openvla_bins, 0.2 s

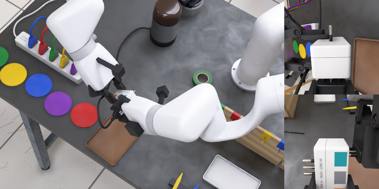R -76 -7 1347, 52 72 46, -59 69 -42, 34. L -52 48 1292, -60 -9 79, 50 73 46, 35. Camera 1313, 7 -47 -88

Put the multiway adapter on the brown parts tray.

127 129 127 129 130 131 43 130 124 131 128 129 129 43
